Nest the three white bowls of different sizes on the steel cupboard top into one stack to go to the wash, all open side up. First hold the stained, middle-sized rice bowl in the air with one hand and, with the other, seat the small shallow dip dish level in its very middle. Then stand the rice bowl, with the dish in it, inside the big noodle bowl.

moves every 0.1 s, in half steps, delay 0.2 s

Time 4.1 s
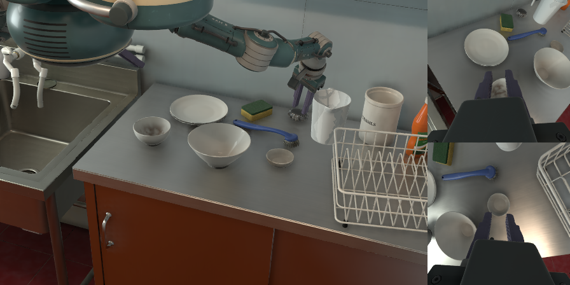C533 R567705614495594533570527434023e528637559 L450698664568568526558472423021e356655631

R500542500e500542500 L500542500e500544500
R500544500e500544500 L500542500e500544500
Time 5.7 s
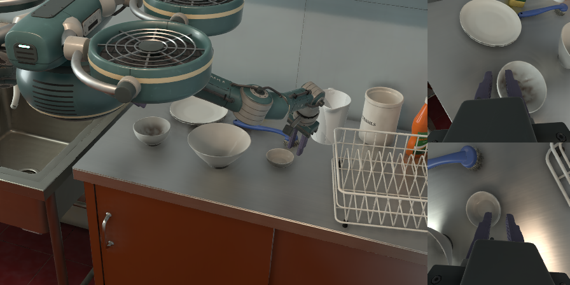C533 R567740614495594533570527434023e528672559 L450733664568568526558472423021e356691631

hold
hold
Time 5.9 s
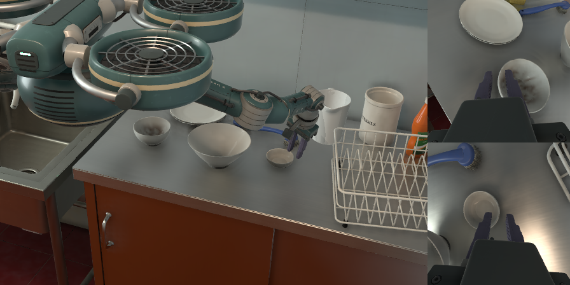C533 R567742614495594533570527434023e528674559 L450735664568568526558472423021e356694632

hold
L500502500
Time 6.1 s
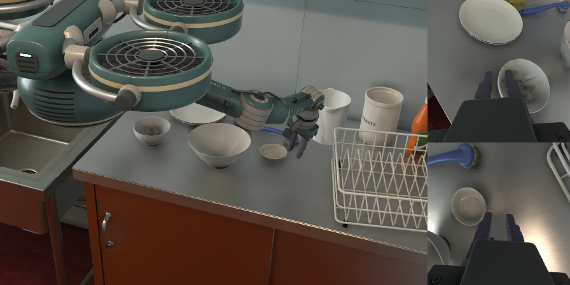C533 R567741614495594533570527434023e528674559 L450734664568568527558472423021e356693632

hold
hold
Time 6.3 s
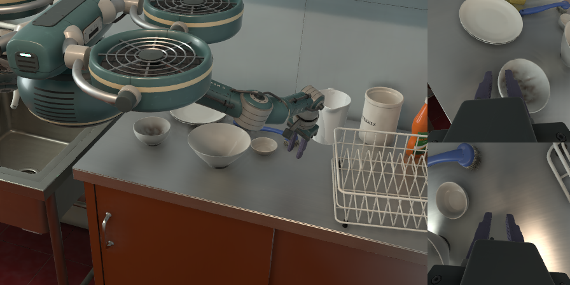C533 R567742614495594533570527434023e528674559 L450735664568568527558472423021e356693632

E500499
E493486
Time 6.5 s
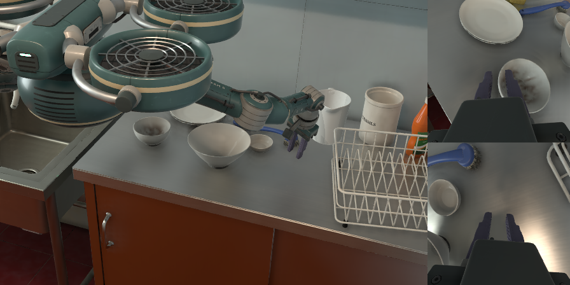C533 R567742614495594533570527434023e528674559 L450735664568568526558472423021e356693632

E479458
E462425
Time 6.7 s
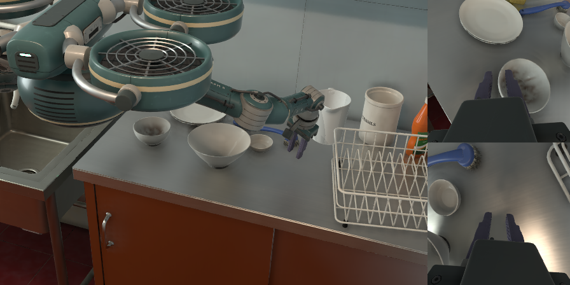C533 R567742614495594533570527434023e528674559 L450735664568568526558472423021e356693632

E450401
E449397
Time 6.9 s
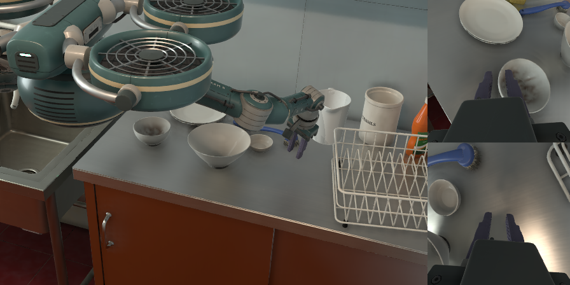C533 R567742614495594533570527434023e528674559 L450735664568568526558472423021e356693632

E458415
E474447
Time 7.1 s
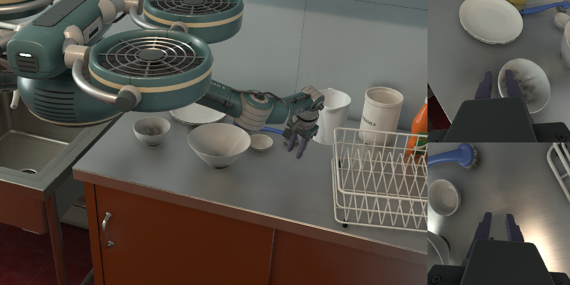C533 R567742614495594533570527434023e528674559 L450735664568568526558472423021e356693632

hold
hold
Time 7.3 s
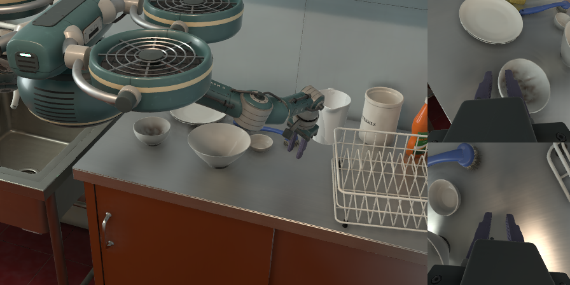C533 R567742614495594533570527434023e528674559 L450735664568568526558472423021e356693632

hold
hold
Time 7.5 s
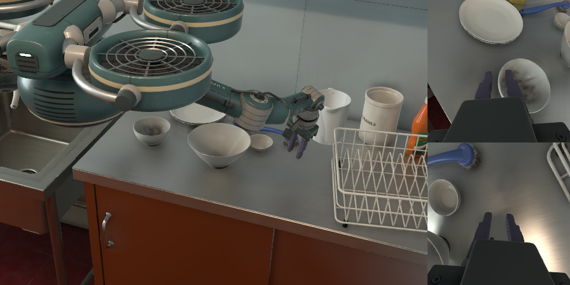C533 R567742614495594533570527434023e528674559 L450735664568568526558472423021e356693632

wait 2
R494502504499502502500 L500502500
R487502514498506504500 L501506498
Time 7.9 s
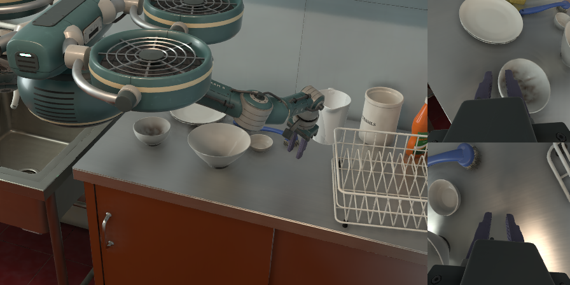C533 R567742614495594533570527434023e528674559 L450735664568568526558472423021e356693632

R473504527495510506500 L501510498
R461504539493516510500 L502514496
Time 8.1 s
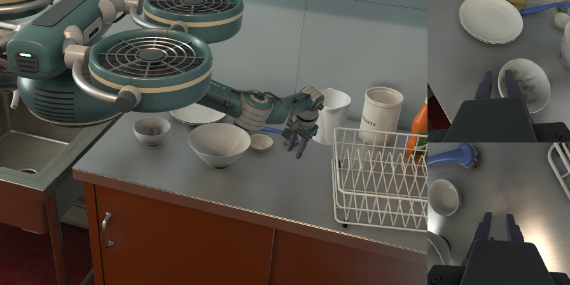C533 R566742615495594533569527433023e528674559 L450735664568568526558472423021e356693632

R448506550488522514500 L502518496
R442508559488524516500 L501520494
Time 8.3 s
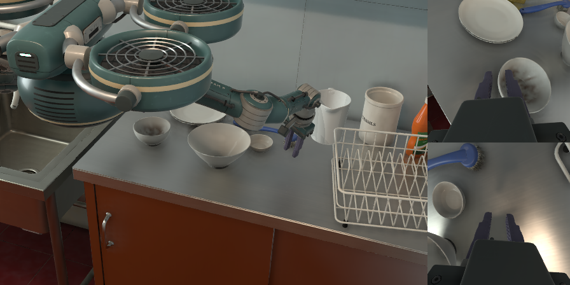C533 R563742618494595531566527430023e528675560 L450736663568568526558472423021e356694632

R444508559488522514500 L501520494
R450508551492520512500 L502518496
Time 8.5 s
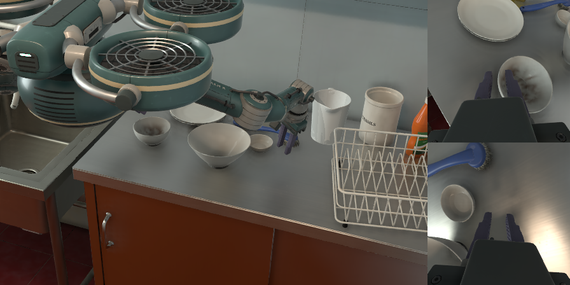C533 R558743623492596528559527424023e528676563 L450738663568568526558472423021e356695631

R466516537496514509500 L504518497
R480524523497508505500 L503518495
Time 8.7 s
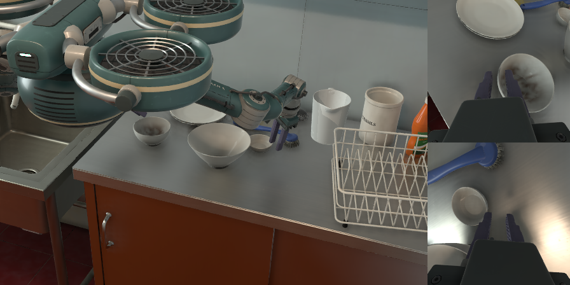C533 R553744629489596525552527419023e527679568 L450740662568568526558472423021e356695630

R488530514 L503516495
R493532510 L502514496
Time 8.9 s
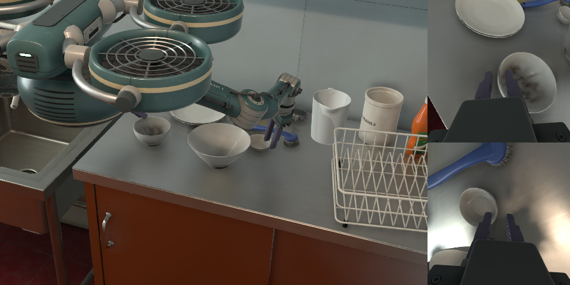C533 R550745632488596524547527416023e526681571 L451741662568568526558472423021e357696630

R496528507500500500500 L504512497
R498522504
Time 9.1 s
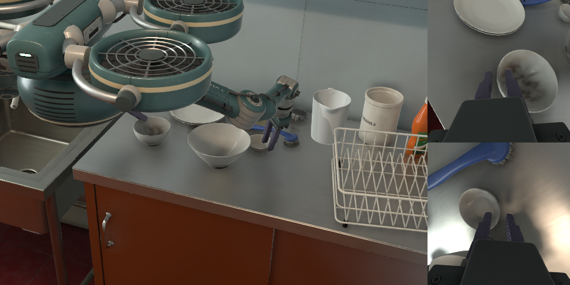C533 R548748633487596523546527416023e525682573 L451743662568568526558472423021e357697629

R499512502 L501504498
R499506502
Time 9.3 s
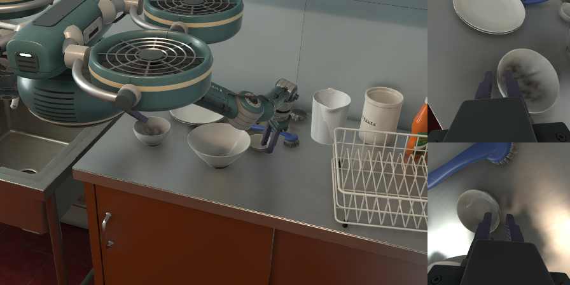C533 R548751634487596523546527416023e525684575 L451744661568568526558472423021e357697629

hold
R500500500500500500476 L500500500500500500479
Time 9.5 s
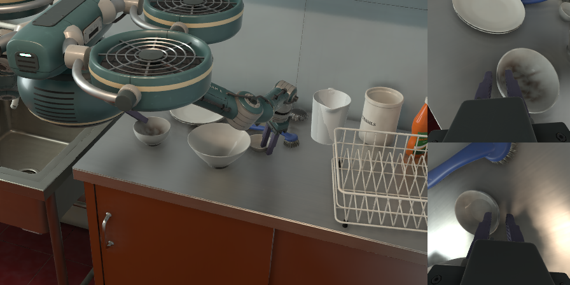C533 R548752634487596523546527416023e524684575 L451744661568568526558472423021e358698629

hold
hold
hold
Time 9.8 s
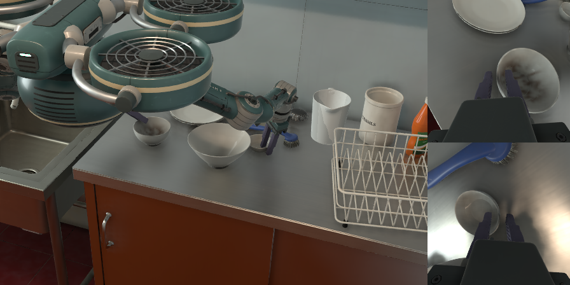C533 R548752634487596523546527416023e524684576 L451744661568568526558472423021e358698629

hold
hold
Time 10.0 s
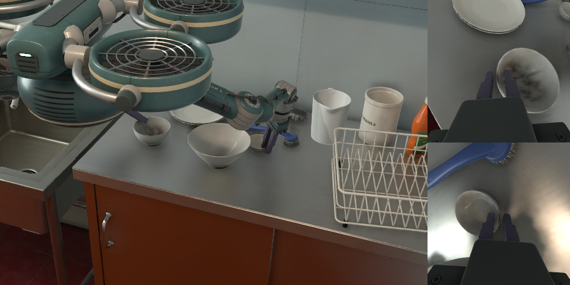C533 R548752634487596523546527416009e524684576 L451744661568568526558472423013e358698629

hold
L500500500
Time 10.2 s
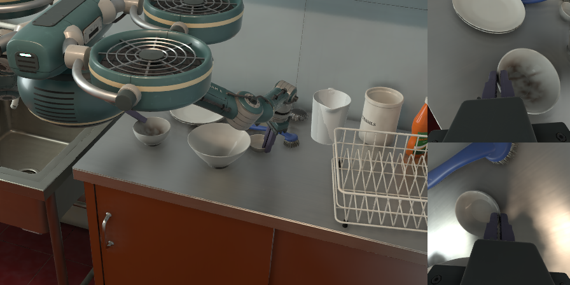C533 R548752634487596523546527416004e524684575 L451744661568568526558472423006e358698629

L500498500
R500492500 L500492500
R500480500 L500482500
R502458501 L505464503501502498500
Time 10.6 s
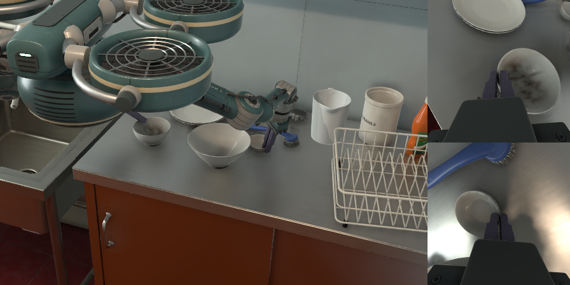C533 R548752634487596523546527416003e524684575 L451744661568568527558472423005e358698629

R500438500 L516450503499506497500
R493416501 L540444509499516497500
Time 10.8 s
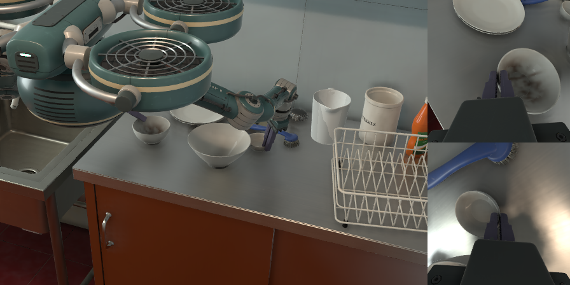C533 R548750634487596523546526416003e524684575 L451742661568568527558472423005e357697629

R481404502498498499500 L564450509498526499500
R460406505496496498500 L582460514500532500500
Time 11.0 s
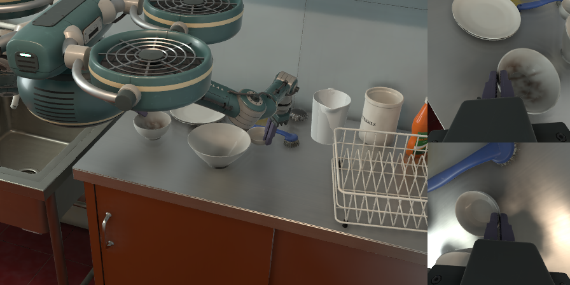C533 R548743634487596523546526415003e526682573 L453737662569568525556472422005e358696631

R437418507495496497500 L584466515500532500500
R414442507490494497500 L573472514501528498500
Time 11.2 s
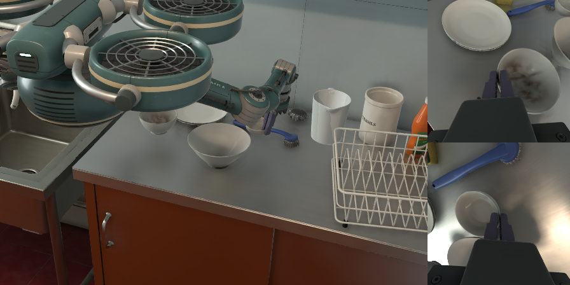C533 R546733634488597522547525416003e528678571 L460733663571568517548472417005e362693635

R400460509491494496500 L560476509499524497500
R393470510491492496500 L544482506499518497500
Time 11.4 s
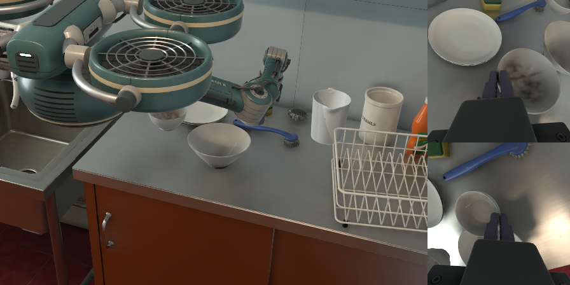C533 R539726635490597520549523416003e529675570 L468730664572568510538472412005e370689640

R393472510491492496500 L527488504501512498500
R392472511488492496500e491504556 L513494502
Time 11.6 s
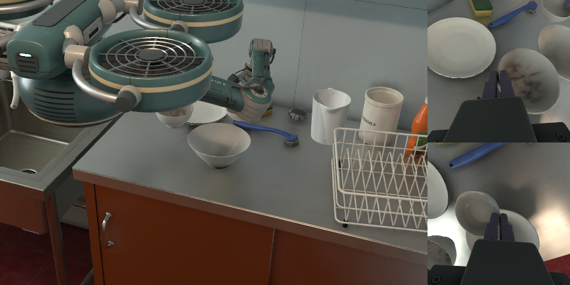C533 R529722636492598517551519416003e529675571 L474728665573568503531471409005e377686642

R392474511489494495500e492492561
R395474511489494495500e490484566
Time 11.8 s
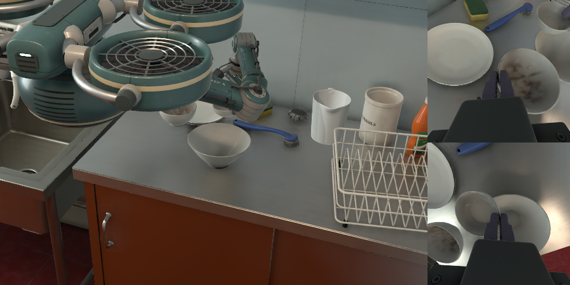C533 R518720636493599513554515417003e528677574 L476727665574568501527472408005e381685642

R395474509491492496500e483486572
R409476509492492498500e483480567 L500498500497500501500
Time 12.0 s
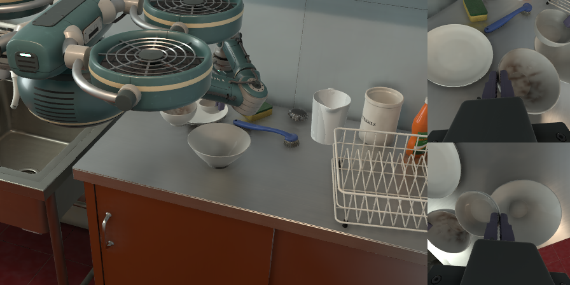C533 R508717637496600509556510417003e527676580 L476727665574568502527472408005e381685642

R426482506492494498500e482480558
R449486504e487482540 L502498501498500499500
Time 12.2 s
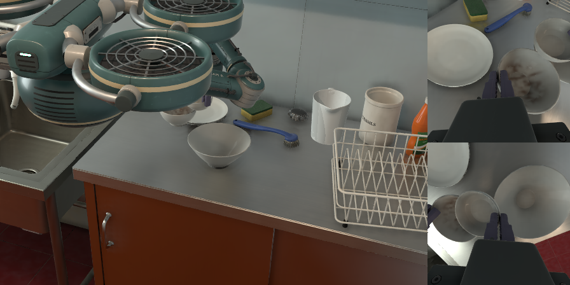C533 R498715638497600506558506419003e526675587 L476727665574568502527472408005e381685642

R467490504496498498500e489490528
R483496503e496492513
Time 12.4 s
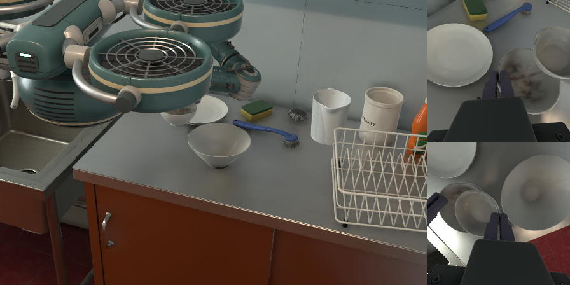C533 R492713638498600503559503420003e524673593 L476727665573568501527472408005e382685642

Re497498505
hold
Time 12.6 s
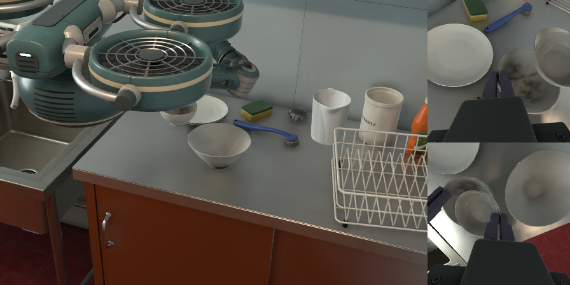C533 R489712639499600502560502420003e523671596 L476727665574568501527472408005e382685642

hold
hold
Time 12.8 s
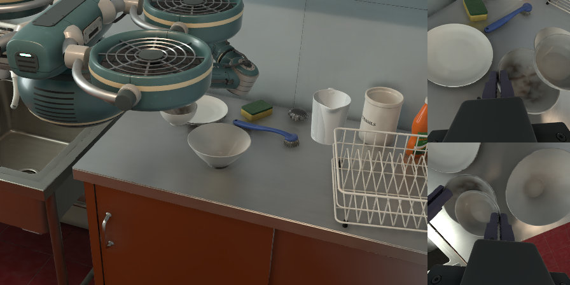C533 R488712639499600502560502420003e522671597 L476727665574568501527472408005e382685642

R498506504498500499500
R495514506496500498500e495496511
R490526511491500496500e489494522
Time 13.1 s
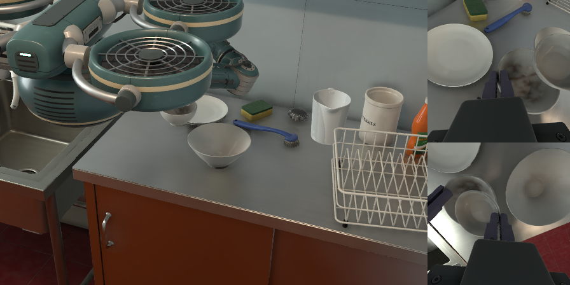C533 R488712639499600502560502420003e522671597 L476727665574568501527472408005e382685642

R487534514490500493500e484494528
R488536514e487494522
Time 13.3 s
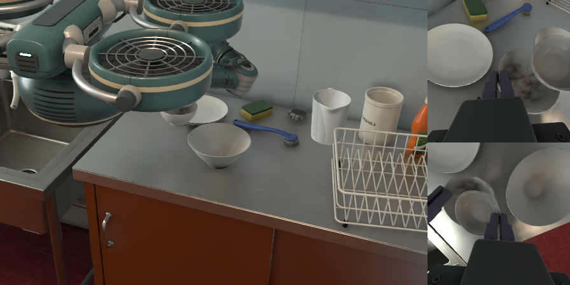C533 R488714639499600500560501420003e522671598 L476727665574568501527472408005e382685642

R491534513e496494509
R495530511503500504500e503494499
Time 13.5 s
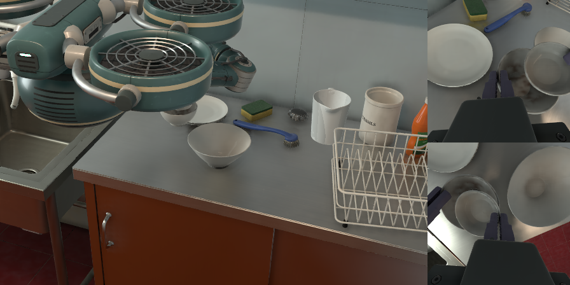C533 R487717640502600496560496420003e520671601 L477727665574568501527472408005e382685642

R493528510506500505500
R496524509510500507500
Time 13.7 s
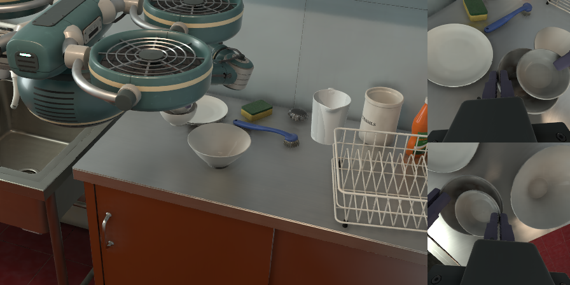C533 R486720642503600496560495420003e519670602 L476727665574568501527472408005e382685642

R496520509512500508500
R498518508512500508500
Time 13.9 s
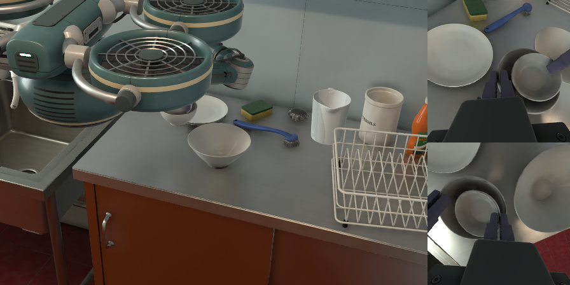C533 R485723643501600497560497420003e520670602 L476727665574568501527472408005e382685642

R497514505510500507500
R499508502506500505500
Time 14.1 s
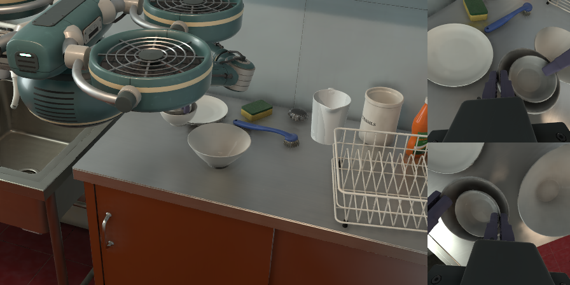C533 R485725643498600501560502420003e521671600 L476727666573568501528472408005e382685642

R499502502503500504510
R499500502500500500506
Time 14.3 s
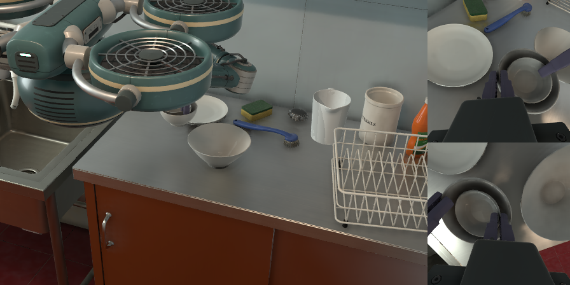C533 R485727644496600504560506420003e522672598 L477727665574568501527472408005e382685642

R500500500
R500500500500500500500
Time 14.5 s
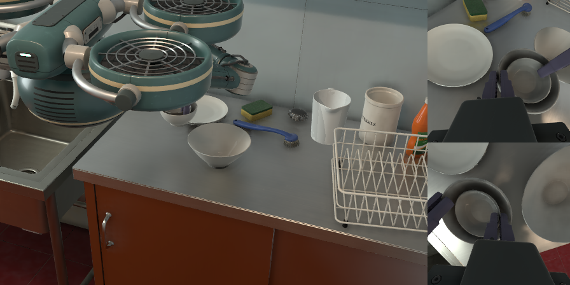C533 R485727644495600506560508420003e522672597 L477727665574568501527472408005e382685642

R504500497
R503492499
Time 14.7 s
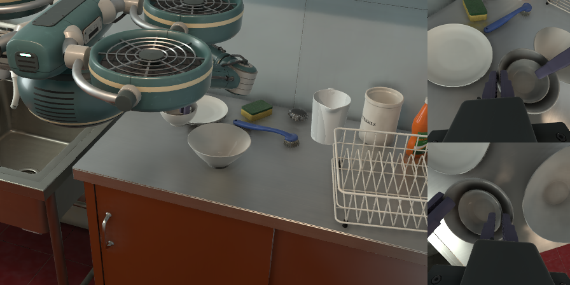C533 R484727645495600506560508420013e522672598 L477727665574568501527471408005e382685642

R504480497
R505462494
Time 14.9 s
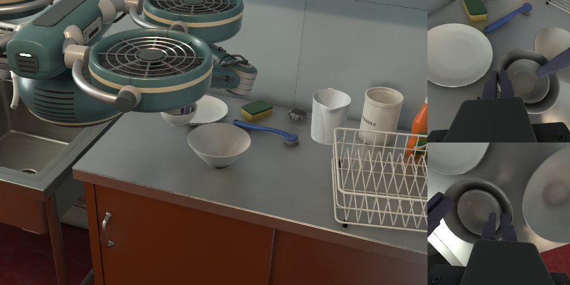C533 R484727644494600506560508420009e522672597 L477727665574568501527471408005e382685642

R508448488
R513444482
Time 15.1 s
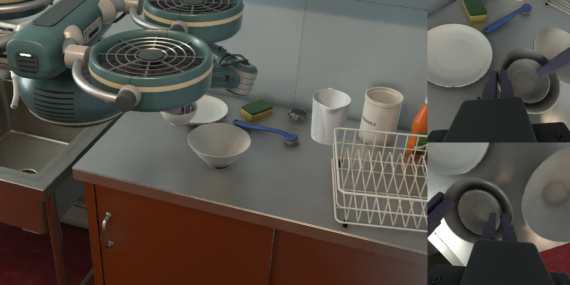C533 R485726644494600506560508420009e522671597 L477727665574567501527471408005e382685642

R518448478500500500513
R517462479
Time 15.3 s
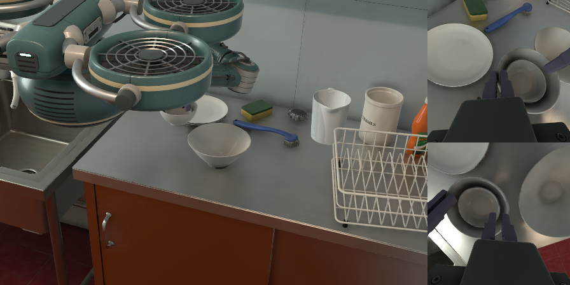C533 R485721643495600506560508420009e523669597 L476727666573568501528472408005e382685642

R512476486
R506490492
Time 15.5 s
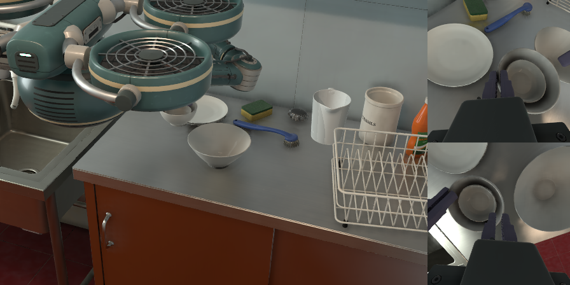C533 R487716641495600506560508420009e525667595 L476727666573568501527472408005e382685642

R502496496
hold
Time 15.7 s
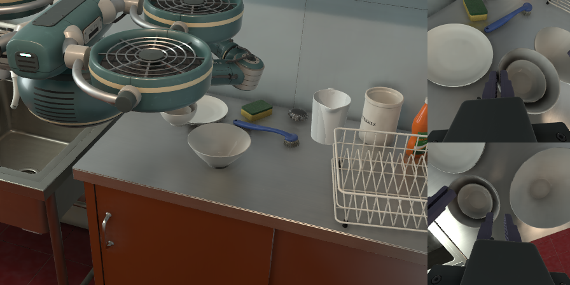C533 R488713639495600506560508420022e526666594 L476727665573568501527472408005e382685642

hold
hold
